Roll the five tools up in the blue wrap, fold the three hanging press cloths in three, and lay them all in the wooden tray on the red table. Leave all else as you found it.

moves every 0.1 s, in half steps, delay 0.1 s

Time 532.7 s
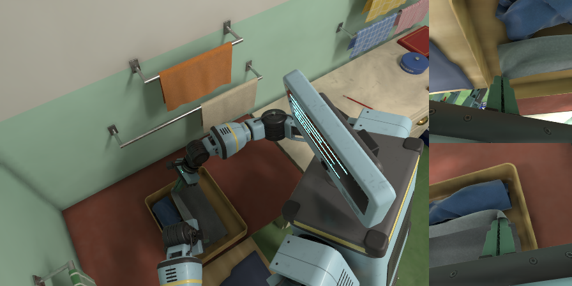C556 R454783384455585472447500585002e551733425 L487780332534592521480486597002e486732245

hold
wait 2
R508480505 L508480503502502498500
R519460510498498502500 L519458510504502498500
R530440518 L529440516504502496500
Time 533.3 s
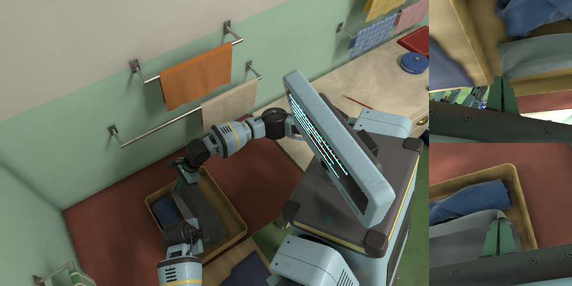C556 R456779385454584472447500585002e553732429 L489775333535591522481484597002e485731245

R538434521496500502500 L540432521503504494500
R542434520e527472558 L542434522505504494500
R542442522498498502500 L542442522505502494500e487488517
R542450524 L542452522503502492500
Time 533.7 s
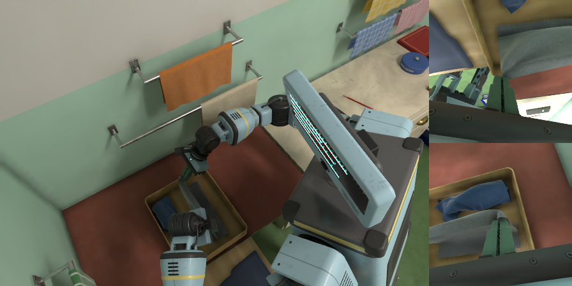C556 R465765390453583470447500585002e559726441 L498761338540589524482481597002e483729249

R544458524 L544458524501502492500
R546466526500500498500 L546466526501502492500
R547468528 L546466526503502492500
R547472528502500498500 L546472526503500492500
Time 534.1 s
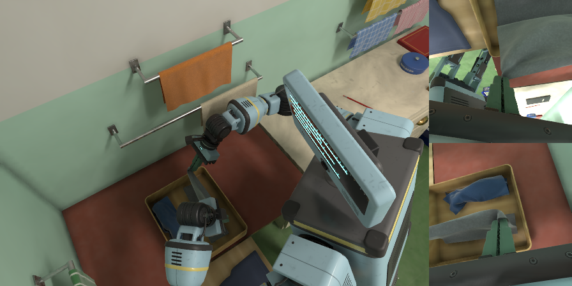C556 R475757395453583470447500585002e566723450 L508752344545586525482481597002e480729255

R544478526 L544480526501500492500
R538490523502498498500 L538492523501500492500
R532504521 L532504519501502494500
R526520518500500496500 L528520518499502494500
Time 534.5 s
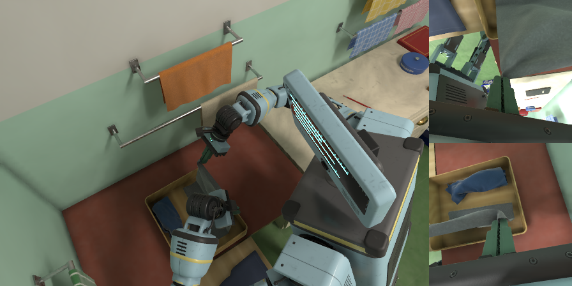C556 R483754400454584471446500584002e571722455 L516750348549583526481481596002e478730261

R521534516 L523532516497500494500
R517536513502500498500 L515534511498500496500
R511528507 L509528507
R504514504 L504516504
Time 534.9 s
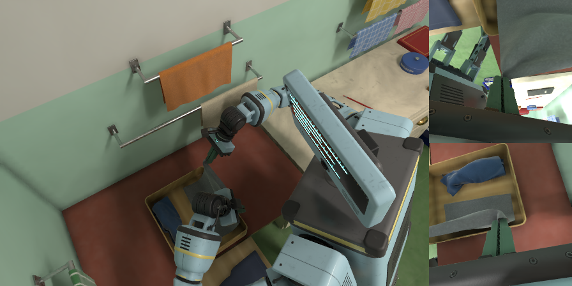C556 R488761403455585471447500585002e577726459 L520757351552582525482482597002e478735264

L502504500
R500500500
hold
hold
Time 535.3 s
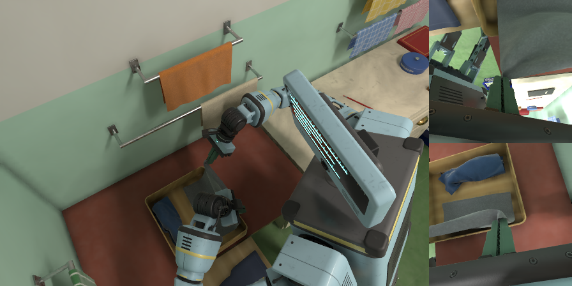C556 R488761403455585471447500585002e577726459 L520757351552582525482482597002e478735264

hold
hold
hold
hold
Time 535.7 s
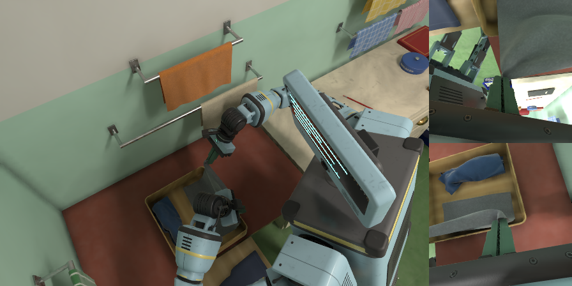C556 R488762403455585471447500585002e577726459 L520757351552582525482482597002e478735264

hold
R489500493 L489502493
R479502486 L479502488498500502500
R468504481e472494480 L468502481499500506500
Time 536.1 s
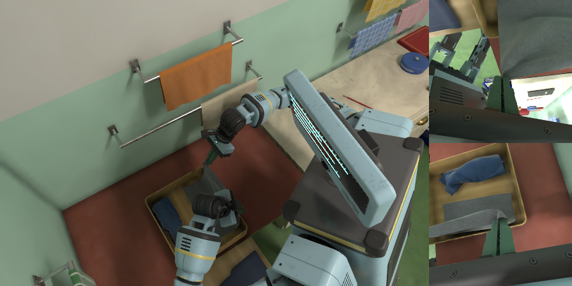C556 R486762402456585471447500585002e575727457 L518758350551582525482483597002e479735263

R462506477e468494475 L462506477499498508500
R460508477 L462508477497498506500
R462510477 L462510477497498506500
R464512479 L464514479499498506500
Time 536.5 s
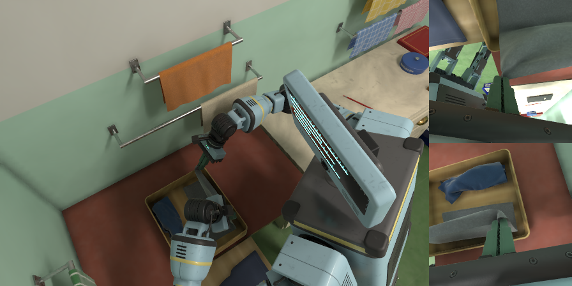C556 R477764397456585471447501585002e567726451 L510759345547585524482483597002e480732257

R464512481 L466514479499498508500
R466516481 L466516481497498508500
R468520481 L468518483497498506500
R470526482502500500500 L470526482497498506500
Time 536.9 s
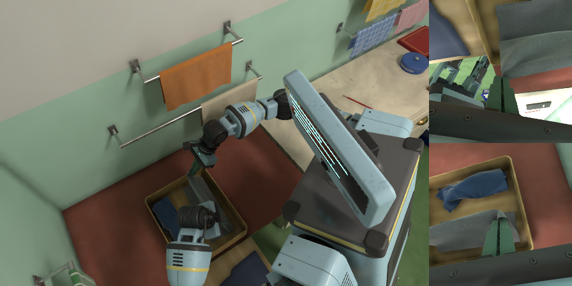C556 R470767392456585472447500585002e561728444 L502763341542588523481483597002e482731252

R471532484 L471534484497496506500
R473538484502500498500 L471542484497496506500
R473546486504500496500 L473546484497496506500
R473552488504500496500 L475552486495496506500
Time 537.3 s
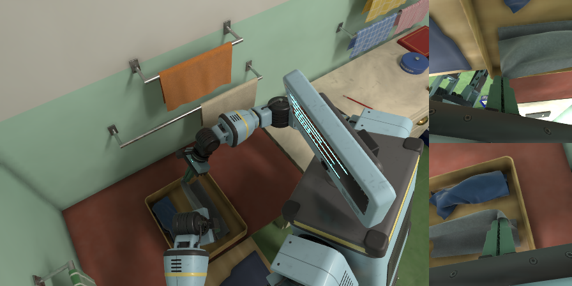C556 R464774389457586473446500584002e558730438 L496771338537590522480485597002e483732250

R477554488504500496500 L475554488495496506500
R481542492 L481544492497498506500
R488530495502502498500 L488530495496498504500
R496516498 L496516496
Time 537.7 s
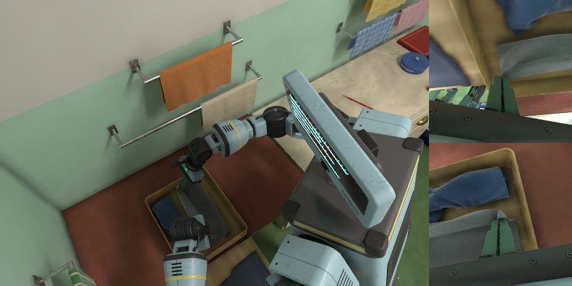C556 R459785387460588475447500585002e553733429 L492781336533592520478487597002e485734248

hold
L500500500
hold
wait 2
R506502505502498498500e498490504 L506504505
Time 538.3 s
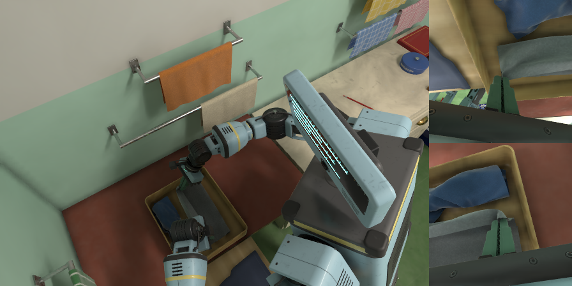C556 R459786387460588475447500585002e553734428 L491782336533593519478487597002e485734248

R513506511503498494500e501490508 L515508513498498502500
R520510518505500492500 L522514518496496504500
R526514522507500489500 L526518520496494502500
R526514524507500489500 L526518522496494502500e492510523
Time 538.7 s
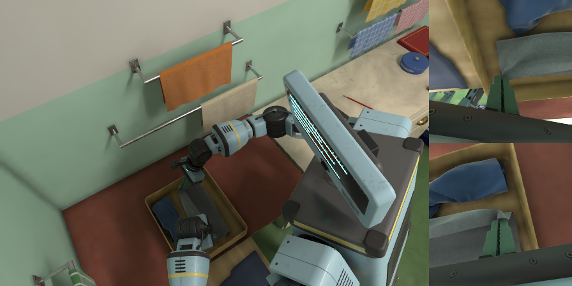C556 R462787389464590477447500585002e553733429 L494784338531593519477488597002e484736250

R526516522507500489500 L528522522494496505500
R526518520505500490500 L526524520494496505500
R526518520505498492500 L526524518494496505500
R526522520507498491500 L526526518494496505500
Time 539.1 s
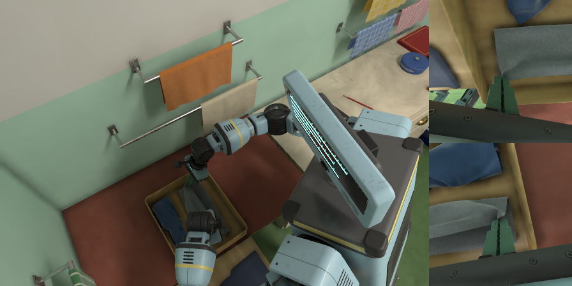C556 R468791394471594482447500585002e555733432 L500789343528595517473491596002e483740256

R526524520507500489500 L526528520494494505500
R524526520505500490500 L524532518494494505500
R524526518505500492500 L523532516494496505500
R519520514505500494500 L519526512494496503500
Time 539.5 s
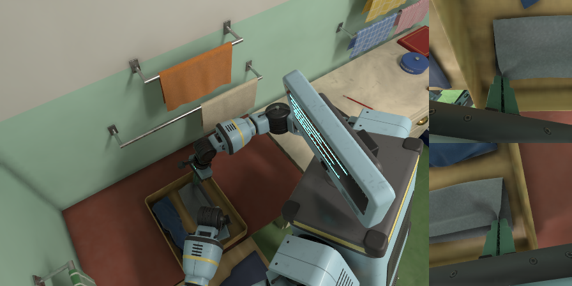C556 R474797399479597486446500584002e557735435 L506796347523596513470494595002e483746264

R511514509 L513518509496496502500
R504506504502500498500
hold
L500500500
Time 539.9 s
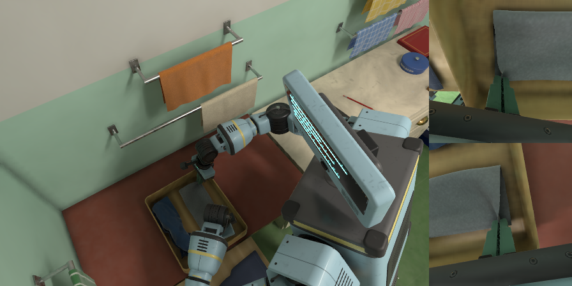C556 R476799401481597488447500585002e557736435 L509799349522597512468496595002e483748266

R500500500
R500500500500500500510 L500500500500500500510
R498502502 L502502498
R498504502500500500512 L502504498498500500513
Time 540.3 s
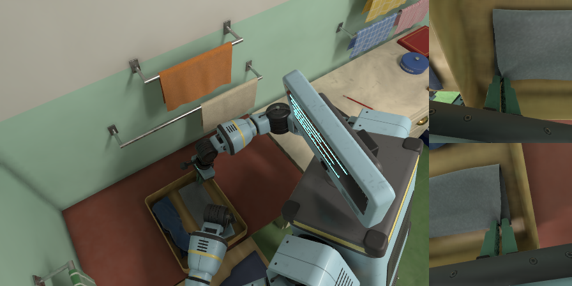C556 R476799401481598488447500585012e557735435 L509799349522597512468496595012e483748266

R498504502 L502504496
R498502504 L502502496
R498496502 L502496498
R500490500498500502500 L500488500502502500500
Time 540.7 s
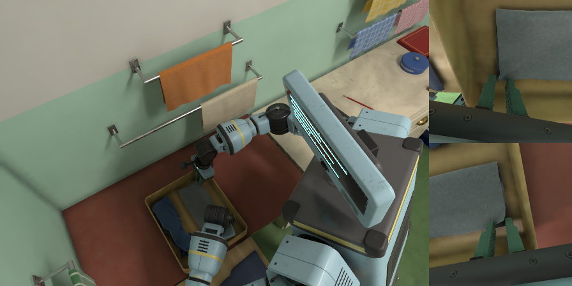C556 R476800401481598488447500585018e557736435 L509800348522597511468497595018e483748265

R500474500494498505500 L500474500504508500500
R500460502491498507508e512484527 L500460500506514501508
R500444500483496512500e521484538 L498446504508522503500
R502438498477494516509e530492544 L498438504510528503508
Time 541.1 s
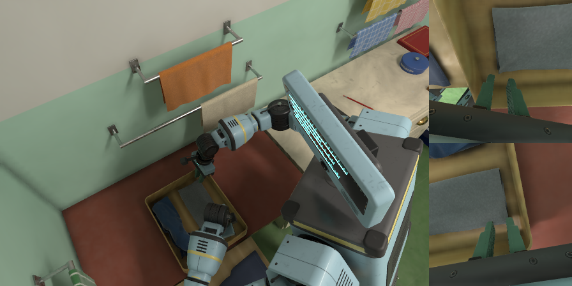C556 R476793401477596483445502584026e559734438 L509793348522597513475493597026e482746265

R504440498475494518500 L498440504512532503500
R504450496477496516500 L498448504512530503500
R502472496487498509500 L500470502508518503500
hold
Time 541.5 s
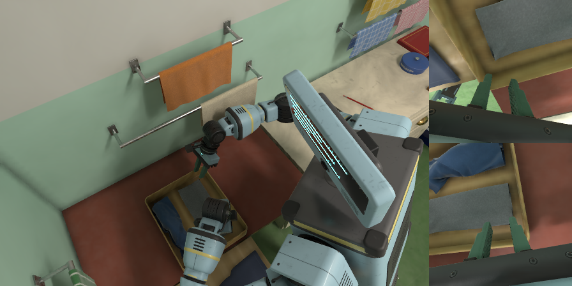C556 R476780401466588466442509581030e566733447 L509780349522596517498483599030e480740265

hold
hold
R505494506493502507500 L487498509504506504500
R509490511487504513503 L471492519511512507503
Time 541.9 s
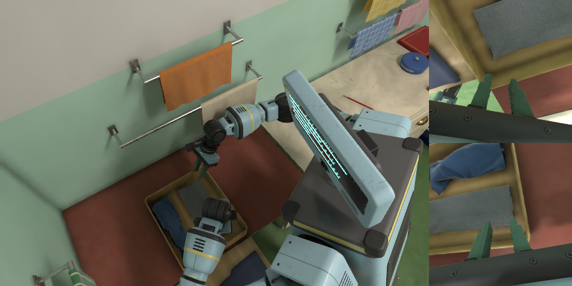C556 R477780401464586464442510581030e568734448 L508780350521596518500482598030e480740265

R516486519482506520500 L460488528517516513500
R520484520478508524500 L453486534519520516500
R524482524478510526500 L451486536522522518500
R524482526478510526503 L451486536524524518503e498488498
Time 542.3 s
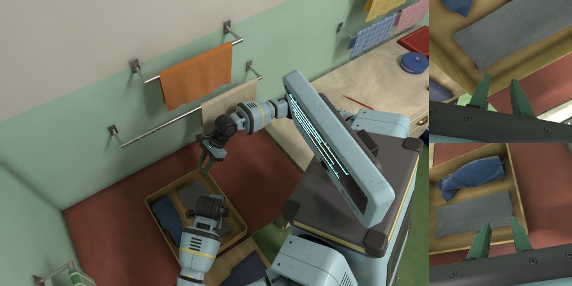C556 R481776405448573455445512583033e581741457 L498777357514595529517469593033e479739265

R528484526478508524500 L453488536522522518500
R530484527478508524500 L457488536522520518500
R533484531480508524500 L459488536522520518500
R533484531480508524504 L461488536521520516504
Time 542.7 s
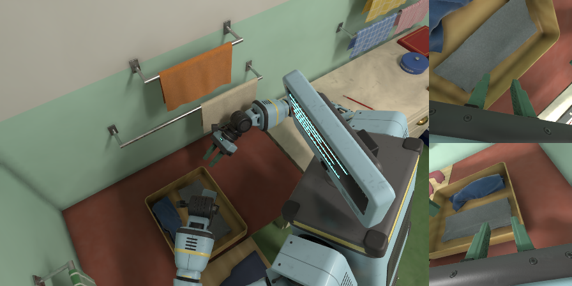C556 R487773411435556449448515584036e593746461 L489775364508591541535459584036e479738265

R535486533482506522500e569516514 L463488537521520516500
R535488535484506519500 L465490537522520518500
R537488535484506519500 L469490535522520518500
R539490535484506519500 L473492534519518516500
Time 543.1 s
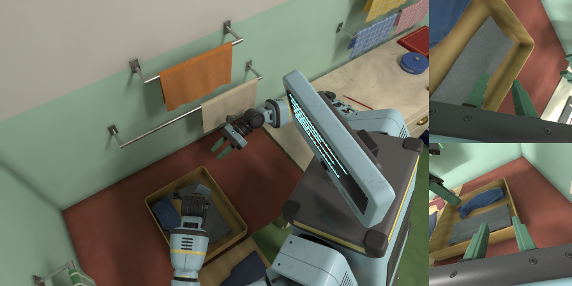C556 R496770419424536446449518584040e613751464 L481772373504583556555452568040e479739265

R541488539485506517500 L475492536519518516500
R546488540487508517500 L477492536521518516500
R552490546492510519500 L479492536521518516500
R561492551494514521500 L481494536522518518500
